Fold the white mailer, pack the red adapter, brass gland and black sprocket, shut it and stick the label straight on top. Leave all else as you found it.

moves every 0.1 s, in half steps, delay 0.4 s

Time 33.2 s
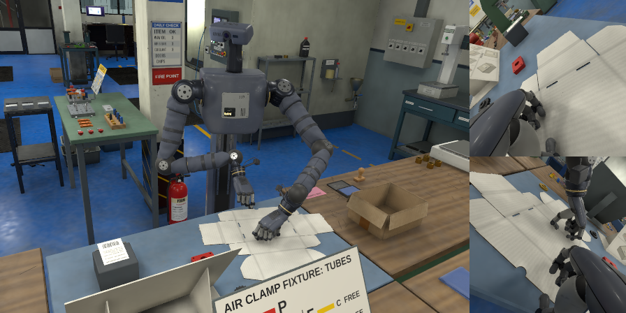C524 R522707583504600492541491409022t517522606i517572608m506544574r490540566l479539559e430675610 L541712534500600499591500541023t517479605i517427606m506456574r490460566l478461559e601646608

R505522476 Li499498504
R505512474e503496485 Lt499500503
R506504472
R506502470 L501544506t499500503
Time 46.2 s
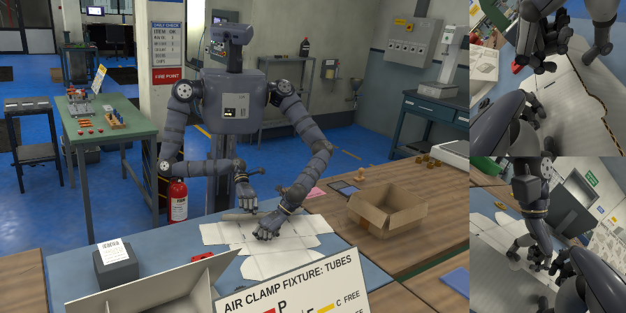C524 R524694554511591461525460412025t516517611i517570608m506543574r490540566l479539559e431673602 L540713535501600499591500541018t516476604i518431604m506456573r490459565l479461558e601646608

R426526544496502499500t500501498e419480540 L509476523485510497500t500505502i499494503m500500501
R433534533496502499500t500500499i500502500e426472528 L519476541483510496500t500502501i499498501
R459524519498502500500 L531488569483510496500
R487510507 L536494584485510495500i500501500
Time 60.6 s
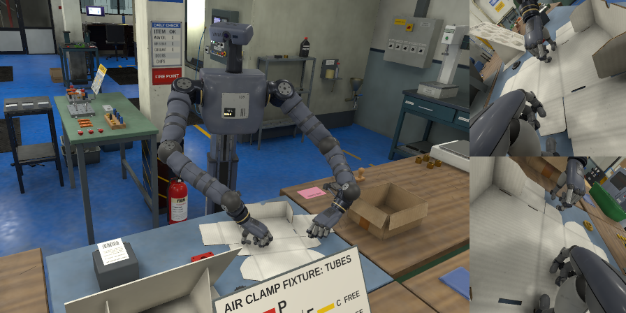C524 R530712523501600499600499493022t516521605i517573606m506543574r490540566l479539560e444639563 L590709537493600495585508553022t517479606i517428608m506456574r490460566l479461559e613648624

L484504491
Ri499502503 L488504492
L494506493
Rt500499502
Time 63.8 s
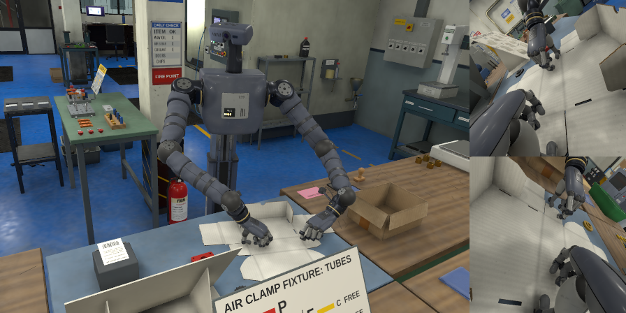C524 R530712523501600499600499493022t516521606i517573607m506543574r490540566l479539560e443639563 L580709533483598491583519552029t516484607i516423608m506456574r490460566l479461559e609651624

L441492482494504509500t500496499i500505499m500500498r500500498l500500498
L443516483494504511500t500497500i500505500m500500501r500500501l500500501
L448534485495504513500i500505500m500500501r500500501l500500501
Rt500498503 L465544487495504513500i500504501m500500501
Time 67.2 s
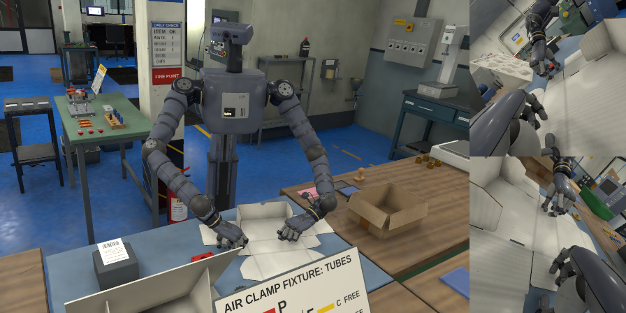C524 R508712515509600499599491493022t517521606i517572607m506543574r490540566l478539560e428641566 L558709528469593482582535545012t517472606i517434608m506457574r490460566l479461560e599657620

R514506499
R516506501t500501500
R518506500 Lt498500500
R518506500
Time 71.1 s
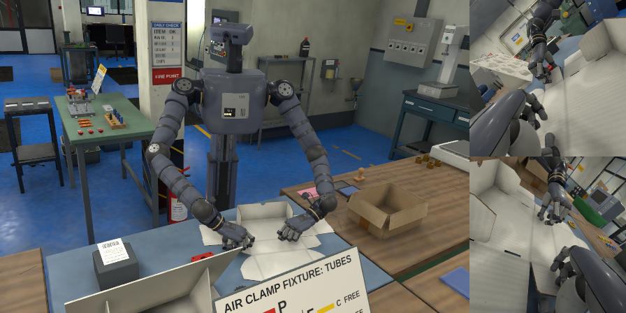C524 R516710516519598500598481493029t516516607i516577607m506543574r490540566l478539560e432643567 L558709528469593482582536544012t517472606i517434608m506457574r490460566l479461560e599657620

R562490513499494488500m500500497r500500497l501501497
R563514515501496487500t501507498i501495498m500500497r500500497l501501498
R555530511501498487500t500502500i500499500m500500497r500500497l501501498 L500522502t499504501i500498500
R539542508501498485500t501502501i500499501m500500497r500500497l500500498 L509504502503500497500t499505501
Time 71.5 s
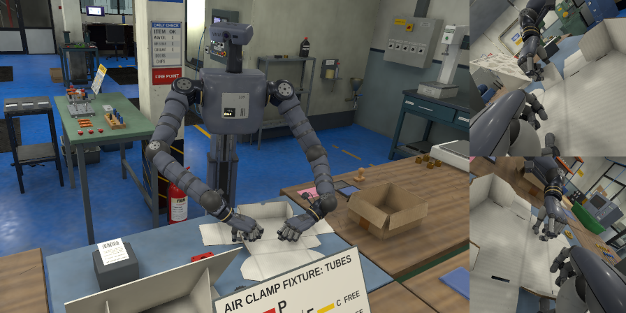C524 R526700519524597499597476497020t516522606i517571606m506544572r490540564l478539557e433641566 L558709528469593482582536544012t517472606i517434608m506457574r490460566l479461560e599657620

R523546503499498486500t501502500m500500497r500500497l500500498 L518486506506498491500t499507501i500496499
R511548502t501503499i500497500m500500497r500501498l500500498 L536476507508496488500t499507501
R503540503499500496500t500504499i500496499m500501498e523512511 L552478513508496488500t500502500
R499536506t500505499i501495499r499502499e516508507 L574488519508496488500t500499500
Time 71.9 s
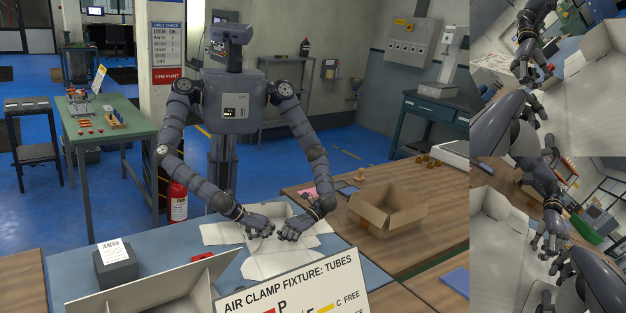C524 R537703522532595500595468499012t517528605i518567605m506544569r490540561l479540555e442648569 L558709528469594483583535544012t517472605i517433608m506457574r490460566l479461560e600657620

Rt500496503i499501502m500499508r500499507l500499507e512512510 L592496519508496488500t501499500i500498501
Rt501493504i499503502 L603498515510496488500
Rt501492505m500500507 L597502514510496488500t500501500i499498500e537470511
R501534504502498498500t501493504 L567514508508496488500
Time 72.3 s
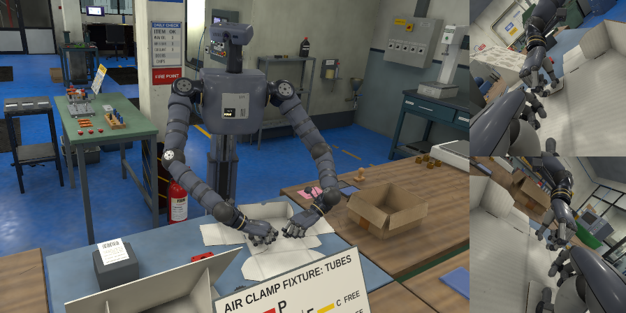C524 R539709522537593499593463500006t516533603i518563605m506544566r490541558l479540553e446649570 L569705532481597488584523549020t516478607i517430607m506457574r490460566l479461560e607652623

Rt501494504 L533528501506498491500
Rt501494503 L511522494505500495500
hold
hold
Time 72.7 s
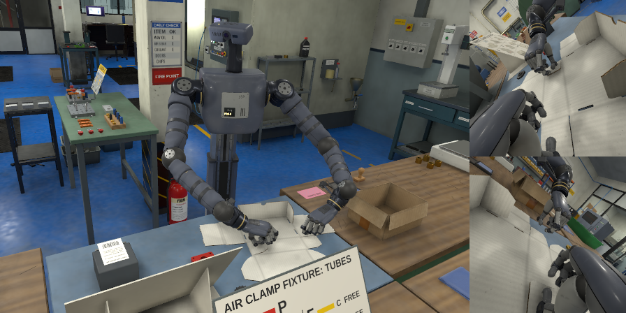C524 R540708522536593499593464500010t517529605i517566607m506543574r490540565l479539560e446649570 L588704536489599493584513552021t517478607i517428608m506457574r490460566l479461560e614647626

Rt501494503
hold
hold
L501506494
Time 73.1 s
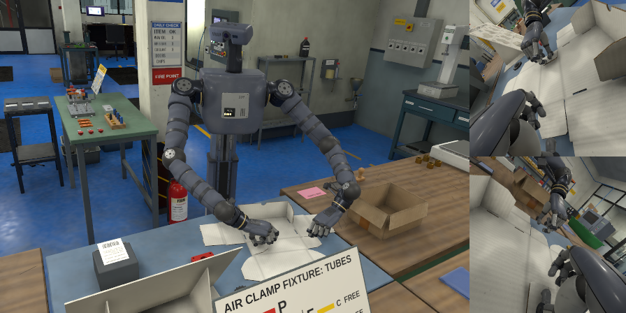C524 R540708522536593499593464500011t517529606i517566607m506544574r490540566l479539560e446649570 L590707536492600495584509553022t516479607i517427607m506457574r490460566l479461560e614647624

L502508489
Rt502493502 L504510489
hold
L501504494
hold
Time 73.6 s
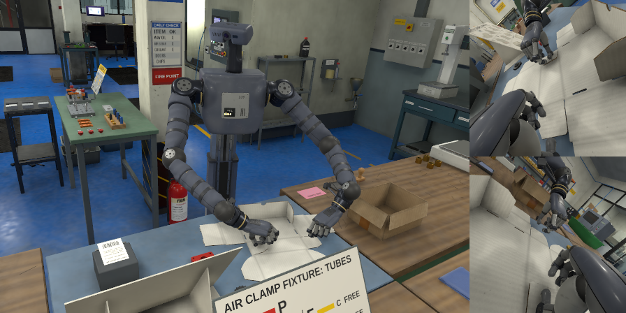C524 R540708522536593499593464500011t517529606i517566607m506544574r490540566l479539560e446649570 L590708536493600495584509553022t516479607i517427607m506457574r490460566l479461560e613647624

hold
L503508493
L505516493
L500522492
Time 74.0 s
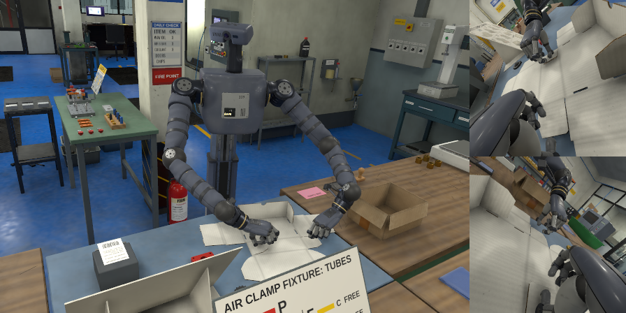C524 R540708522535594499594465501013t517527606i517566607m506544574r490540566l479539560e446649570 L590708535493600495584509553022t516479607i517427607m506457574r490460566l479461560e613647624

L496524493
L494520493
L492512493
L490506492
Rt502495501 L488504492
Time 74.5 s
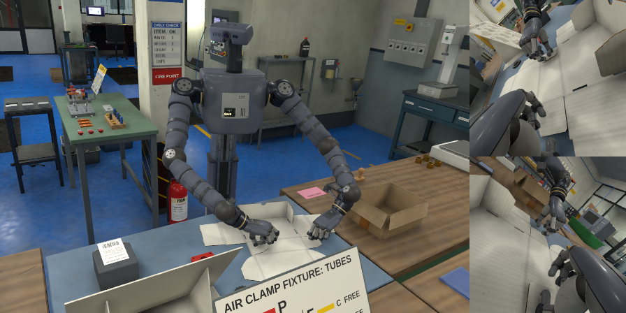C524 R540708522535594499594465501013t517527606i517566607m506544574r490540566l479539560e446649570 L590711535492600495584509553022t516479607i517427607m506457574r490460566l479461560e611648622

L488504492
L486504491500500500500
L486506491t501499499
L486506491
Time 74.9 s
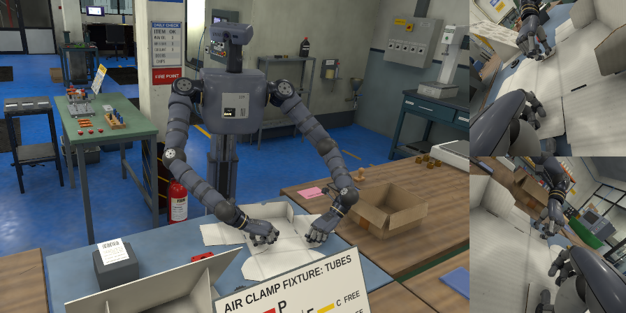C524 R540708522535594499594465501013t517528606i517566607m506544574r490540566l479539560e446649570 L588712534493600495584509553022t516479606i517427607m506457574r490460566l479461560e610649622

Rt502496501 L486506491t502497498
L486506491
Lt503496498
R493536504t502496501 L486506491t503495498
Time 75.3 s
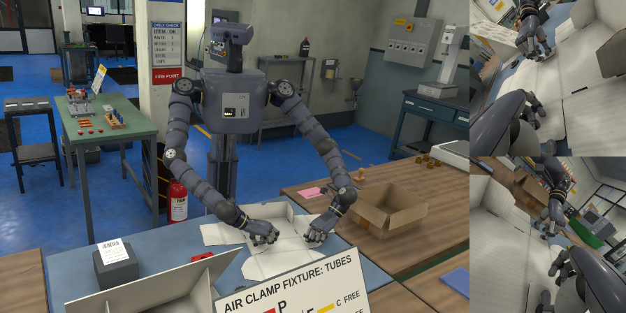C524 R540708522535594499594465501013t517527606i517566607m506544574r490540566l479539560e446649570 L588712534493600495584508553024t515481607i517427607m506457574r490460566l479461560e610649622

Lt503494498
Rt502495501
R495536505 L486504491t503493498
L486502491
Rt502495502 L486498491t503492498
Rt502495502 L484492491
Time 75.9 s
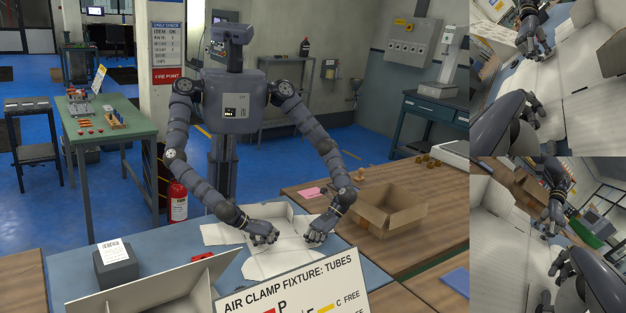C524 R540708522535594499594465501014t517526604i517566607m506544574r490540566l479539560e446649570 L588712534494600495585508553025t516482607i517427607m506457574r490460566l479461560e610649622

Rt502495502 L484486491t503491497
Rt502495502 L482482492t504490496
R491538504t502494501 L479478490t504489496
L475476489
Rt502495502 L471478488
Rt503494502 L468480486
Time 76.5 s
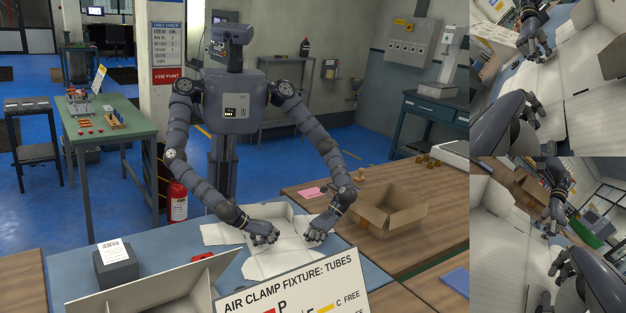C524 R541708522535594499594465501014t517526605i517566607m506544574r490540566l479539560e446649569 L587710534493600495585508553025t516482607i517427607m506457574r490460566l479461560e611648622

Rt503494502 L464484485
Rt504493502 L462490486t503492499
Rt505493502 L460494486t503494500i500499500
Rt505494501 L475498489501500504500t502497501i500498500
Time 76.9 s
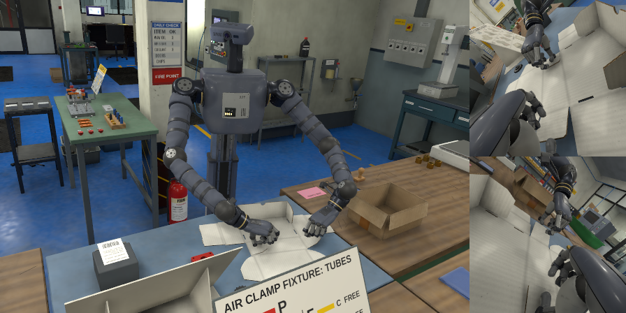C524 R540708522535594499594465501016t517524605i517566607m506544574r490540566l479539560e447649569 L585704534493600495584508553023t517479605i517427607m506457574r490460566l479461560e613646622

Rt504494501 L499502494499500506500i500499500
Rt505494501 L524508499498498509500t499503503i499496500
Rt503494501 L542516503498498511500t499505504
Rt503492502 L546532506498500511500t498507502
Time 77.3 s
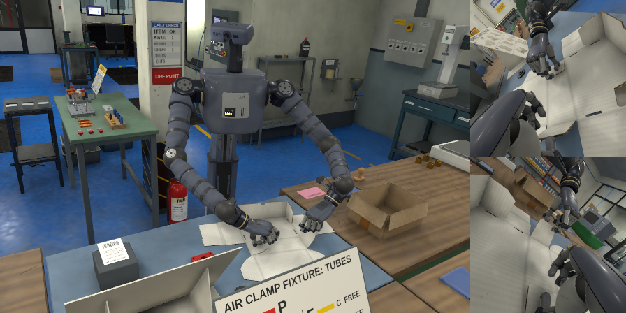C524 R541708522535594499594465501016t517524605i517566607m506544574r490540566l479539560e447649569 L579698532493600495585509553019t518476604i517427607m506457574r490460566l479461560e613646621

R493538508t503494501 L542548505498500511500t498506500i500499500
Rt503492502 L525556501
Rt503494501 L503550495500500502500
L481536488500500500500
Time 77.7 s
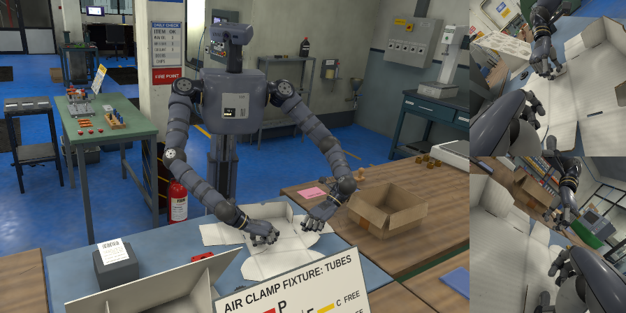C524 R540708521535594499594465501015t518525605i517566607m506544574r490540566l479539560e447649569 L585700533487599493584515553024t518479607i516423607m506457574r490460566l479461560e613647623

R491538508 L464520483498500498500
Rt503492502 L459498482495500497500e498502500
Rt503494501 L468476486t500499500i500501500
L473460489496500501500t500498500i500502500
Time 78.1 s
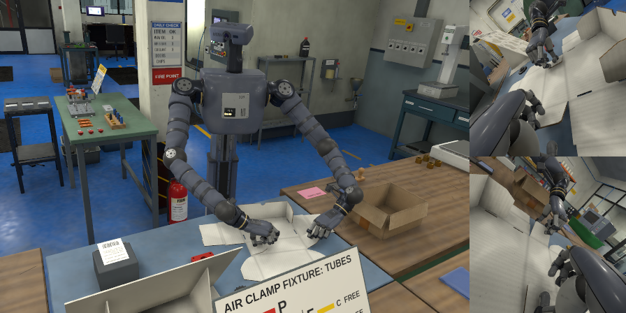C524 R540708521535594499594465501016t518524605i517566607m506544574r490540566l479539560e447649569 L588710534482598493583519553029t516483607i516423607m506457574r490460566l479461560e609650622

L465454489497504505500t500494499i501506499m500500498r500500498l500500498
L456462487497506507500t500491498i501508498m500500497r500500497l501500497
Rt503492502 L445476483496506509500t501489498i502510497m500500497r500500497
Rt503494501 L441496482496504509500t501494499i501505499m500500497r500500497l501499497
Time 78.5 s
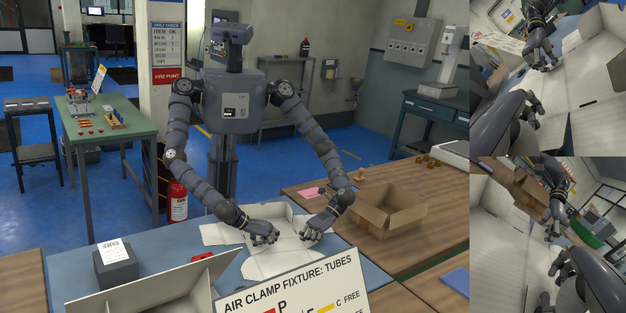C524 R541708521535594499594465501016t518524605i517566607m506544574r490540566l479539560e447649569 L581707531484598490583519552028t516483607i516423607m506457574r490460566l479461560e610650623

L441514484494504511500t501495499i501503499m500500497r500500497
L452530486494504511500t500501500i499497501m500500497r500500497l500500498
L463542489494502511500t500499500i499500501m500500497r500500497l500500498
L478546492496502509500t501499500i500501501m500500497r500499498l500499498
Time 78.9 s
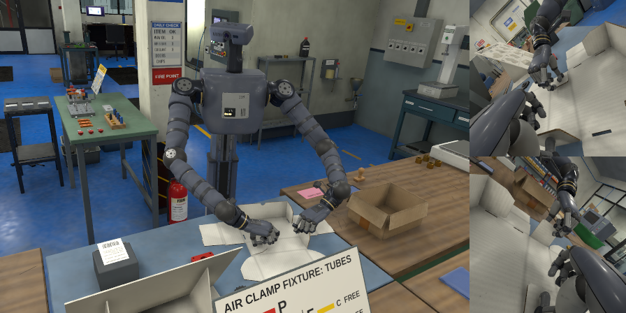C524 R541708521535594499594465501016t518524605i517566607m506544574r490540566l479539560e447649569 L570700529478597487584525548015t516475605i518433605m506456571r490460563l479461557e607651621

Rt503493501i500501500 L491546494496502509500t501497500i500503500l500499499
R493518506502498498500t500496502 L497534495t501496500i501504500m500499500
R495488503502494502500t499498502i499503500 L497522497t500495500i500504500r500499500
R480460494501492504500i500502500 Lt500494499i501504499
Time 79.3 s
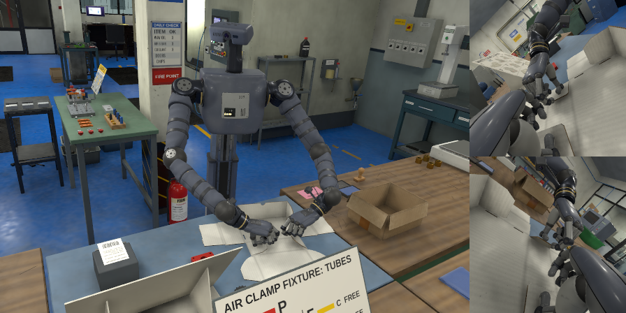C524 R540708521535594499594465501016t518524605i517566607m506544574r490540566l479539560e447649569 L560706527470594483583534545014t516473605i517432606m506456568r490460560l479460554e600656619

R452442486499492504500i500502500 Lt499502502i499497502m500500506r500500504l500500504
R428438491500492508500t500502500e426460481 Li499496502
R423434502500492508500t500501500i500502500e421454482 Lt499507503i499497502m500500505r500500504
R419450513500490510500 L502500502504494499500t499509503i500497500r500500502l500500502
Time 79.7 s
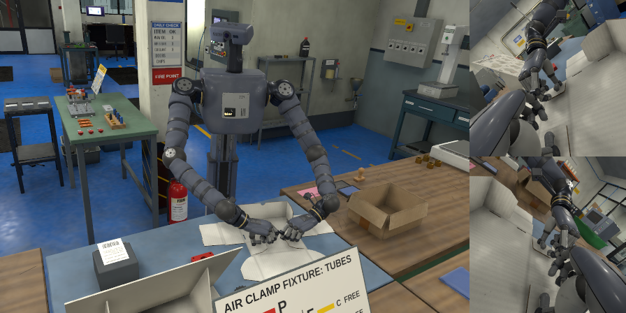C524 R540706522532595501595468504019t517522606i517568607m506544574r490540566l479539560e444646568 L560708527468593482582537544008t518469605i518437606m506456567r490459559l479460553e599657619

R412476521501490512500t500499500 L513472501509484494500t499507502i500499500m500500502r500500502e535486519
R406492528501490512500 L536448505509478492500t499508501i499497500e555474529
R399498534500492510500 L561440518508476490500i500498500m500501501l500501501e561466538
R397504534500492510500t500499500i500501500 L570442532510476490500t500501499i500497500r500501501e563462544
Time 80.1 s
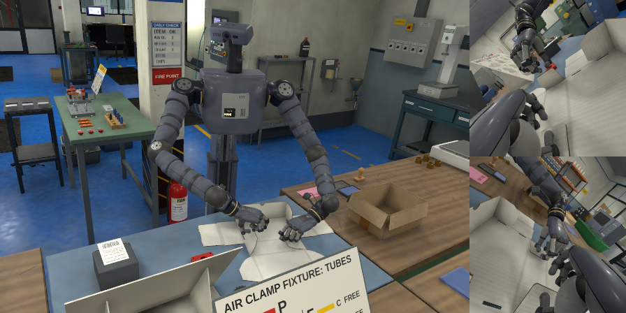C524 R524692522526596501596474510018t517524607i517570608m506544574r490540566l479539560e427638565 L559708526469593483582536545010t517470606i517434608m506456573r490459563l478460557e600656619

R400510529500490510500 L564440540510478490500i500498500
R407530522500490510500t500499500 L527458539512478489500
R413552514500492510500 L473486538512478489500i499498500l501500501
R437570509500492508500 L431504541512478489500
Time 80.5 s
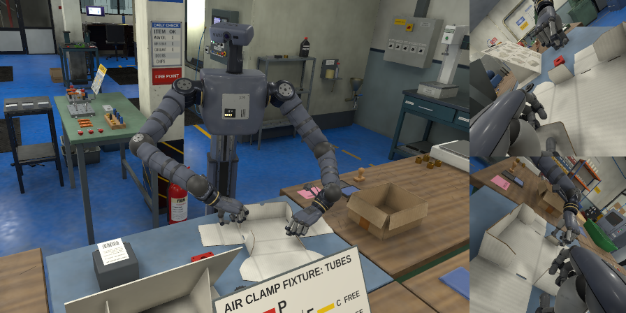C524 R502690528518598502597482516019t517523607i517570608m506544574r490540566l479539560e409633570 L569698529479597485576526560021t516479607i517431608m506456574r490459565l478460559e613649627

R466580505501494506500 L413506543512476489500i500499500
R489564504501498504500 L416518548512476489500t500502500i500499500
R498530502 L434538555510478490500t500501500
L459564546508482490500t500502500i500499500
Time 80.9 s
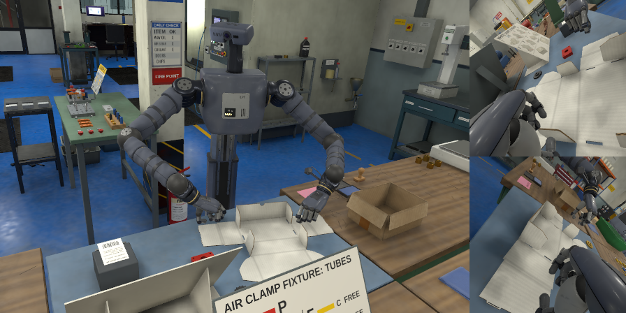C524 R483698532511599502597489523021t517522607i517571608m506544574r490540566l479539560e401634576 L571692538489599491566514574020t516478607i517429608m506457574r490460566l479461560e619646634

L477586527507488492500t500501500i500499500
L490572510503492497500
L498534502
hold
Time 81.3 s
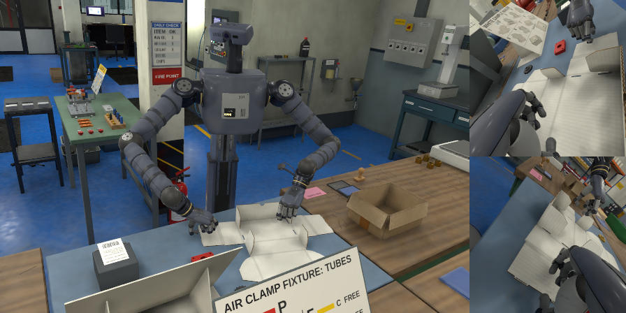C524 R480709533509600502597491524021t517522607i517571608m506544574r490540566l479539560e403637577 L555697549498600497553503584022t517479607i517428608m506457574r490460566l479461560e614652636

hold
hold
R500500500
hold
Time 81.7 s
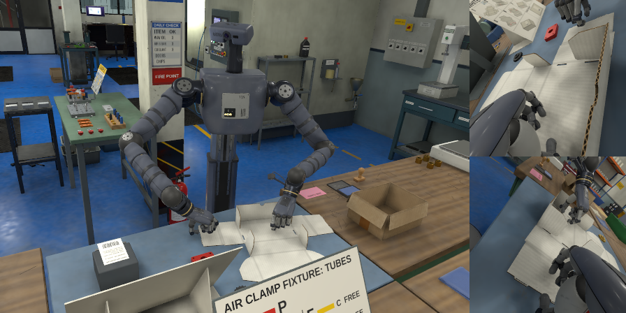C524 R480709533509600502597491524021t517522607i517571608m506544574r490540566l479539560e403637577 L553709551500600500549500587023t517480607i517427608m506457574r490460566l479461560e612656638

R500498502 L498496502
L499494504
R498498502
hold
